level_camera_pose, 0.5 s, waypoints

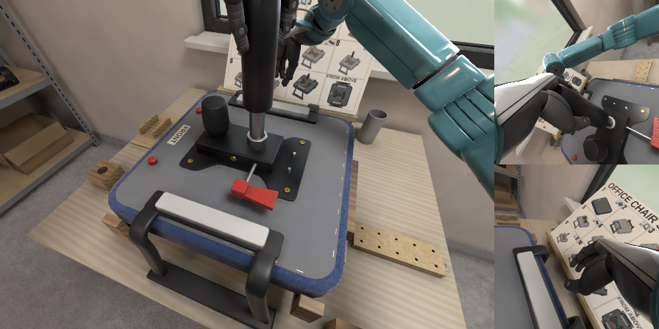R 91 260 534, -17 98 -4, -21 0 98, 27, tips 15 26 124, 24 68 125, 6 68 125. L 16 99 315, 0 100 -1, -79 0 -62, 39, tips 15 -21 124, 23 -74 125, 7 -75 125. Base. Camera 541, 0 75 67, 100 0 0
R523565384483598496479500598027t500500500i500500500m500500500 L504525329500600499421500438039t500500500i500500500m500500500 B500500500

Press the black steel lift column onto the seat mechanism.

L504529329500600499421500438024t504458482i498524493m499523491
